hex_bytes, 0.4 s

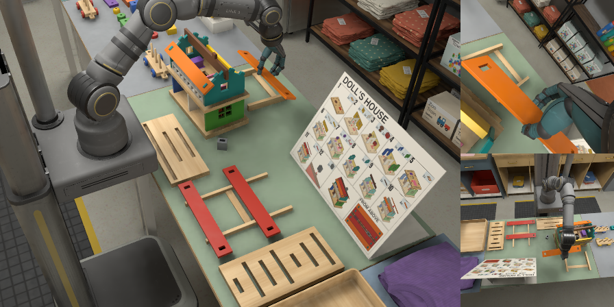R 111 915 1288, -37 90 -21, 78 43 45, 37, tips 12 13 105, 20 62 105, 6 63 105. Base. Camera 1103, 0 70 71, 100 0 0

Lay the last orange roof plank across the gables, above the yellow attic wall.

C935E07E594A7EC7CEBB88147FF7F7800800800800800800800800800
